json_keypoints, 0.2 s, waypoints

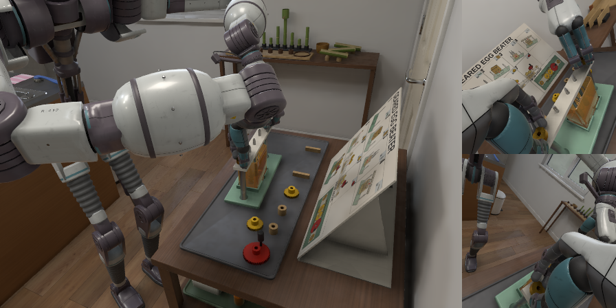R 638 102 154, -4 2 -100, -77 64 4, 17, tips 21 39 153, 33 77 154, 9 76 153. L 560 299 152, 4 0 -100, -98 22 -4, 17, tips 21 -39 153, 34 -77 155, 9 -76 154. Base. Camera 1102 -403 605, -59 60 -54, 74 67 -6
{"right": {"points": [642.4, 99.9, 273.7, 652.4, 90.0, 153.1, 624.0, 113.8, 154.5], "thumb": [20.6, 38.9, 152.6], "index": [33.5, 77.1, 153.7], "middle": [8.9, 75.7, 153.2]}, "left": {"points": [554.7, 298.9, 272.2, 541.4, 303.2, 151.5, 577.7, 295.1, 153.0], "thumb": [20.6, -38.7, 153.2], "index": [33.8, -77.1, 154.9], "middle": [8.9, -75.6, 153.9]}, "base": [0.0, 0.0, 0.000]}

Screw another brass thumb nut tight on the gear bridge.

{"right": {"points": [638.4, 97.2, 274.6, 640.4, 91.6, 154.1, 632.1, 113.4, 155.2], "thumb": [23.0, 53.8, 148.6], "index": [32.6, 72.5, 152.6], "middle": [8.7, 71.0, 151.6]}, "left": {"points": [555.5, 302.5, 273.0, 551.5, 305.9, 152.6, 568.1, 291.2, 153.7], "thumb": [23.5, -57.3, 147.8], "index": [32.3, -66.7, 151.8], "middle": [8.7, -70.5, 151.8]}, "base": [-0.1, -0.3, 0.000]}
